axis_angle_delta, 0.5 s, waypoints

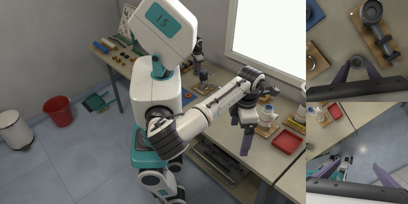R 336 -286 431, 0 0 -100, 0 -100 0, 128. L 297 706 18, 0 0 -100, -26 97 0, 55. Base. Camera 122 -849 1133, -10 74 -67, 99 3 -11

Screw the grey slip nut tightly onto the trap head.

left position: 2.6 -2.1 6.9; rotation: 0.02 -0.02 1.00 7.4; gripper: 5.0
base: 0.0 0.0 0.0
